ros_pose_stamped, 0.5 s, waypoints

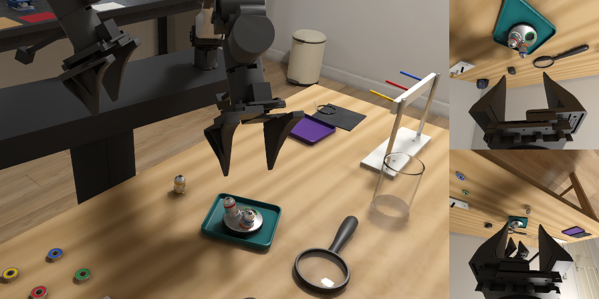R 330 -137 170, 43 27 -86, -54 84 -1, 60. L 569 -12 120, 57 -23 -79, 32 95 -4, 75. Camera 982 -435 510, -63 57 -52, 64 77 6
right_pose: {position: {x: 0.3298, y: -0.1370, z: 0.1699}, orientation: {x: -0.272, y: 0.925, z: 0.071, w: 0.255}}
right_gripper: {position: 0.0603}
left_pose: {position: {x: 0.5693, y: -0.0118, z: 0.1205}, orientation: {x: 0.147, y: 0.934, z: -0.071, w: 0.317}}
left_gripper: {position: 0.0750}

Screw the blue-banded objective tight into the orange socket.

finished: true
